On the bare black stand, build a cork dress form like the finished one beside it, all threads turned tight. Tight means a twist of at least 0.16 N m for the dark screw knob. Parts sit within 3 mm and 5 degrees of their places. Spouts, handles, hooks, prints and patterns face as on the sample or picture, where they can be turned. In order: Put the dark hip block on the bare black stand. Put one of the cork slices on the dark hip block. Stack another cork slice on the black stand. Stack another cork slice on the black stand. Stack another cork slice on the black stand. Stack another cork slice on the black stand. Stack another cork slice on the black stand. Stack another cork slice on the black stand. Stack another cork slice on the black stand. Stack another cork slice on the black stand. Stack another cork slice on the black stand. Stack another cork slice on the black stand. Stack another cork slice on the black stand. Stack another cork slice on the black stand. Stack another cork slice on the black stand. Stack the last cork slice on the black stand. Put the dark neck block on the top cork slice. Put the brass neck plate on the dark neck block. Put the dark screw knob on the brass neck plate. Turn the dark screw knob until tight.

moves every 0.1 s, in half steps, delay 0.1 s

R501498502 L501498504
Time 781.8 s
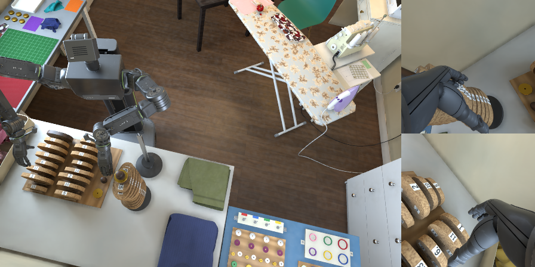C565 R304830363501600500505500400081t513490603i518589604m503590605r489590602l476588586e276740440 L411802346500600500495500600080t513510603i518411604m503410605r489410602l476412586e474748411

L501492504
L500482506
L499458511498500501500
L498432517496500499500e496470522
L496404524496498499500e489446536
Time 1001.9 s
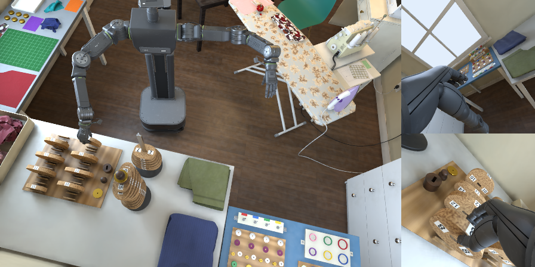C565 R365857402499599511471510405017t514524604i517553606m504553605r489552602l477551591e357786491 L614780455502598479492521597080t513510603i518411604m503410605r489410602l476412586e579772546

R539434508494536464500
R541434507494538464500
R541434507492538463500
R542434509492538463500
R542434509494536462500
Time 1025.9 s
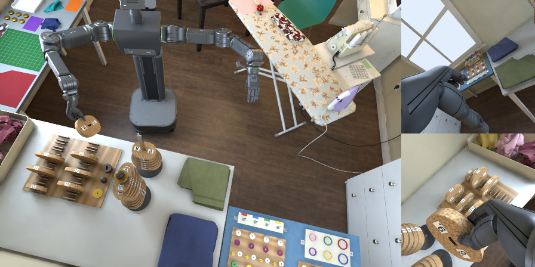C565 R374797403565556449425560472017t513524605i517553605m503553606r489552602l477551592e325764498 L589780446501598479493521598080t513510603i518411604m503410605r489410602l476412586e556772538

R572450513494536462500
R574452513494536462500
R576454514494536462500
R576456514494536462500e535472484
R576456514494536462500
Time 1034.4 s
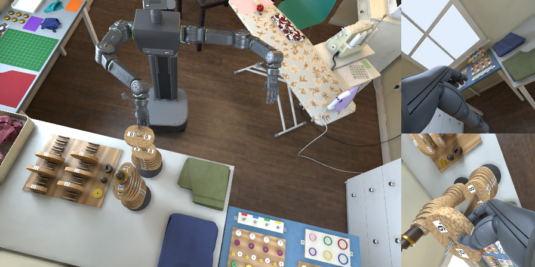C565 R451780386511499401496600499017t513524605i516553605m504553606r490552602l476549592e398760483 L615780446501598479496521598080t513510603i518411604m503410605r489410602l476412586e584772538

R497628503
R499632502
R499624502
R499598504
R497574503
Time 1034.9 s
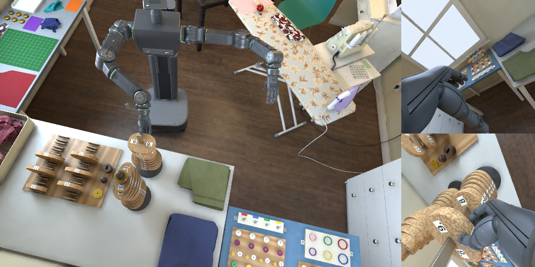C565 R451804386510499401496600499017t513524605i516553605m504553606r490552602l476549592e396770480 L614780446501598479496521598080t513510603i518411604m503410605r489410602l476412586e584772538

R497546503
R497524503502500501500t499516495i501491497m500496498r500499500
R497508503511500501500t500506498i500497499m500498499
R497498503523502502500t500499500i500501500m500501500r500501500l500501500
R499492502534502503500t500499500m500501500r500501500l500502500
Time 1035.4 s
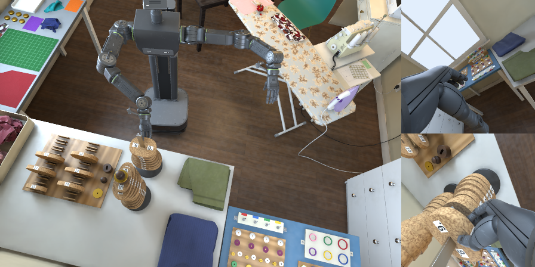C565 R451814386511501401496600500018t513524605i517554605m504554605r490553602l476549592e396775479 L615780446501598479496521598080t513510603i518411604m503410605r489410602l476412586e584772538

R499488502538502504500t500499500i500502500m500502500r500502500l500503500
R499492502543502505500t500498500i500502500m500503500r500503500l500503500
R500498506543502505500t500495500i500505500m500506500r500506500l500505500
R499506511542502503500i500506500r500506500l500510500
R498514515540500502500i501504500l500509500
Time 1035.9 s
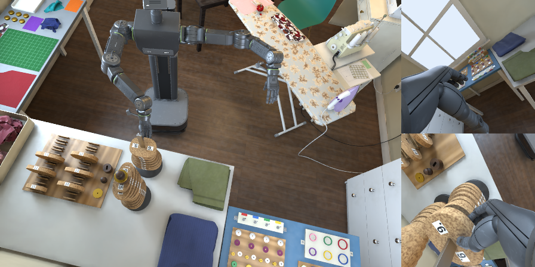C565 R451814386508526404493596526025t513520605i516558606m504558606r490557602l476554592e403774479 L615780445501598479496521598080t513510603i518411604m503410605r489410602l476412586e584772538

R497524519534500501500i501501500r500502500l501507500
R497530526525500501500l501503500
R495524535517502502500
R495516543511502501500
R499506558
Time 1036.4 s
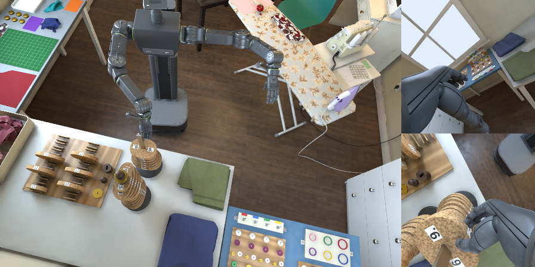C565 R451819390508547412492588546031t513517605i517560605m504561606r490561602l477563592e409777478 L615780446501598479496521598080t513510603i518411604m503410605r489410602l476412586e584772538

R504500574502500501500
R511498584e448466508
R512498584
R509498562
R504500536502500499500
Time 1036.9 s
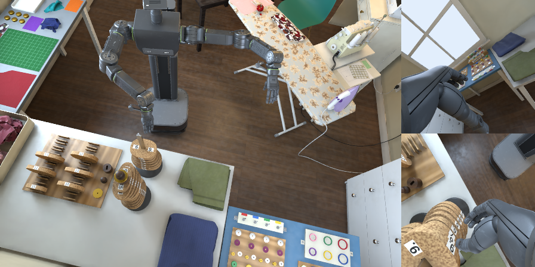C565 R452820403507549413491587548032t513517605i517561606m504561606r490561602l477563592e399771479 L614780446501598479496521598080t513510603i518411604m503410605r489410602l476412586e584772538

hold
hold
hold
hold
L503502512
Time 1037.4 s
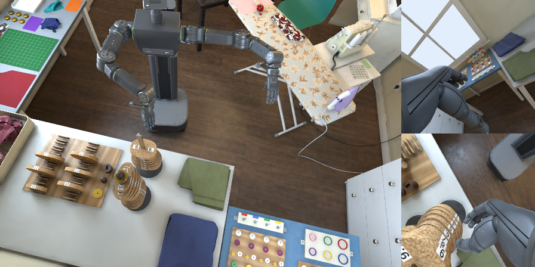C565 R453820407507550413491587549032t513517605i517561606m504561606r490561602l477563592e397770480 L615780445501598479496521598080t513510603i518411604m503410605r489410602l476412586e584772538

L512508520
L527518538498498499500
L544528554496498499500
L563534572494498500500
L578536582492498500500
